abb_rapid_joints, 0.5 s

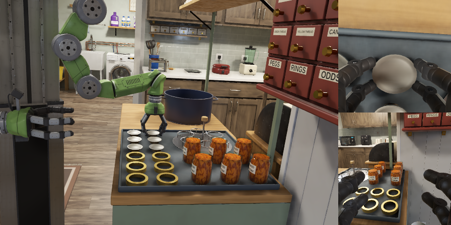R joints 5 -51 83 45 122 -92 14, 437 40 231, 31 95 0, 95 -31 1, 81, tips 18 -49 147, 18 48 147, -18 48 147, -18 -48 147. L joints 82 -30 46 86 135 126 -61, 123 522 28, 0 0 -100, 41 91 0, 51, tips 18 33 147, 18 -34 147, -18 -34 147, -18 34 147. Torso joints 810. Base. Camera 1209 -170 485, -78 56 -27, 57 82 7
T_ROB_R: MoveAbsJ [5.0,-51.0,83.4,44.9,121.6,-92.4,14.3], vmax, fine, tool0;
T_ROB_R: g_MoveTo 80.7;
T_ROB_R: Set_thumb [18.4,-48.5,147.1];
T_ROB_R: Set_index [18.4,48.2,146.9];
T_ROB_R: Set_middle [-18.4,48.2,147.0];
T_ROB_R: Set_ring [-18.4,-48.2,147.0];
T_ROB_L: MoveAbsJ [81.9,-30.1,46.1,86.2,135.4,125.9,-60.8], vmax, fine, tool0;
T_ROB_L: g_MoveTo 50.8;
T_ROB_L: Set_thumb [18.5,33.1,147.0];
T_ROB_L: Set_index [18.4,-33.7,147.3];
T_ROB_L: Set_middle [-18.4,-33.9,147.4];
T_ROB_L: Set_ring [-18.4,33.6,147.0];
Set_torso [809.9];
Set_base [0.0,0.0,0.0];

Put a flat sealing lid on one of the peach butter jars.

T_ROB_R: g_MoveTo 80.6;
T_ROB_R: Set_thumb [18.4,-48.7,147.1];
T_ROB_R: Set_index [18.4,48.4,147.0];
T_ROB_R: Set_middle [-18.4,48.4,147.0];
T_ROB_R: Set_ring [-18.4,-48.4,147.0];
T_ROB_L: MoveAbsJ [81.9,-30.9,47.9,86.6,133.9,128.2,-62.2], vmax, fine, tool0;
T_ROB_L: g_MoveTo 36.0;
T_ROB_L: Set_thumb [18.4,31.3,146.0];
T_ROB_L: Set_index [18.4,-29.9,146.3];
T_ROB_L: Set_middle [-18.4,-30.0,146.3];
T_ROB_L: Set_ring [-18.4,31.1,146.0];
Set_base [-0.1,0.2,0.0];
